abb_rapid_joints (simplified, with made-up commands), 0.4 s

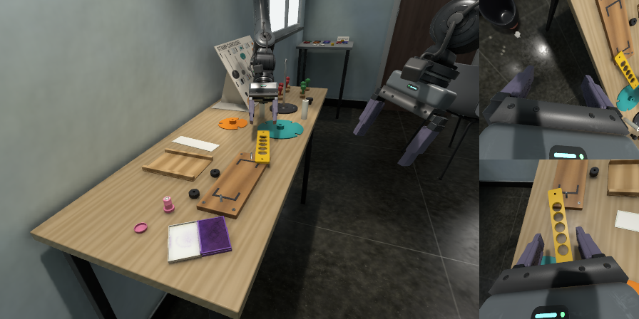R joints -55 23 -13 110 5 -7 -172, 183 -229 82, 68 20 -71, 29 -96 0, 64. L joints 33 32 -55 93 -66 -35 -99, 446 88 171, 13 -33 -94, -65 -74 17, 94. Torso joints 621. Base. Camera 955 10 408, -79 -34 -51, -37 93 -4
T_ROB_R: MoveAbsJ [-55.1,23.0,-12.7,109.6,5.0,-7.0,-172.5], v10, fine, tool0;
T_ROB_R: g_MoveTo 64.0;
T_ROB_L: MoveAbsJ [33.4,31.8,-55.1,92.8,-65.7,-34.8,-99.0], v10, fine, tool0;
T_ROB_L: g_MoveTo 94.0;
Set_torso [621.2];
Set_base [0.0,0.0,0.0];

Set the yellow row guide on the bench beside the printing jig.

T_ROB_R: MoveAbsJ [-53.6,23.9,-14.3,108.8,6.5,-7.1,-171.9], v20, fine, tool0;
T_ROB_R: g_MoveTo 53.0;
T_ROB_L: MoveAbsJ [33.6,31.8,-55.0,92.9,-66.0,-34.8,-98.8], v10, fine, tool0;
Set_torso [619.7];
Set_base [-0.1,0.0,0.0];
